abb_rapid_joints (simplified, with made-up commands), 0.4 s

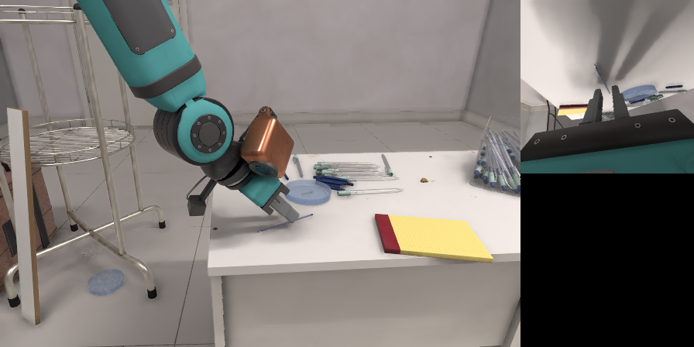R joints 26 28 128 -12 -19 7, 731 -317 24, 64 -24 -73, 35 93 0, 18. Camera 304 -604 309, 72 58 -39, 63 -78 0
MoveAbsJ [26.5,28.2,127.5,-12.1,-19.1,7.2], v10, fine, tool0;
g_MoveTo 18.0;

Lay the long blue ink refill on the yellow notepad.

MoveAbsJ [26.5,29.4,127.6,-11.3,-20.3,6.5], v30, fine, tool0;
